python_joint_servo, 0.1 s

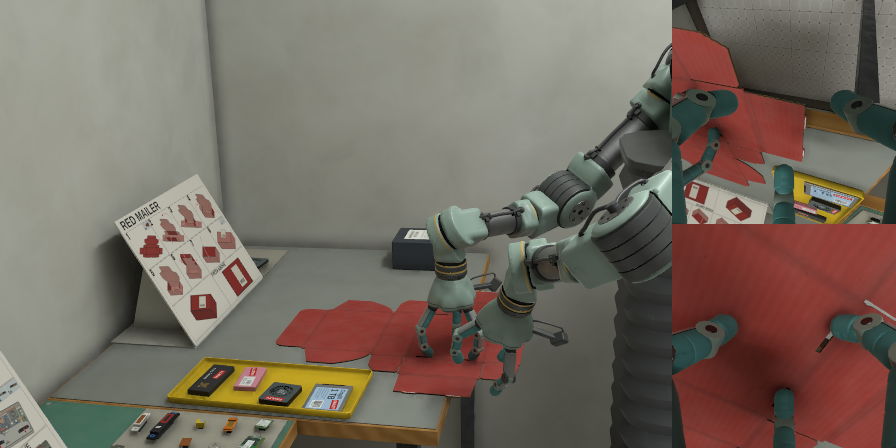R joints 41 -11 -46 56 59 -118 -3, 501 45 801, 0 -6 -100, 6 100 -6, 78, tips 0 -47 146, 41 24 146, -41 24 146. L joints 53 58 -92 115 58 -51 21, 425 221 844, 32 -32 -89, -39 82 -43, 78, tips 0 47 147, 41 -23 147, -41 -24 147. Torso joints 480. Base. Camera 335 1650 1520, 22 -93 -28, -97 -22 -5
right.servo_j([0.718, -0.187, -0.810, 0.986, 1.032, -2.051, -0.059])
right.gripper.move(0.078)
right.move_thumb(0.000, -0.047, 0.146)
right.move_index(0.041, 0.024, 0.146)
right.move_middle(-0.041, 0.024, 0.146)
left.servo_j([0.921, 1.016, -1.611, 2.007, 1.006, -0.891, 0.368])
left.gripper.move(0.078)
left.move_thumb(0.000, 0.047, 0.147)
left.move_index(0.041, -0.023, 0.147)
left.move_middle(-0.041, -0.024, 0.147)
torso.move(0.480)
base.move(0.000, 0.000, 0.000)

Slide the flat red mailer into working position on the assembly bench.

right.servo_j([0.713, -0.172, -0.774, 1.053, 1.074, -2.148, -0.001])
right.gripper.move(0.082)
right.move_thumb(0.000, -0.047, 0.147)
right.move_index(0.045, 0.028, 0.148)
right.move_middle(-0.039, 0.024, 0.147)
left.servo_j([0.876, 0.949, -1.591, 2.068, 0.900, -1.052, 0.559])
left.move_thumb(0.000, 0.048, 0.147)
left.move_index(0.041, -0.024, 0.147)
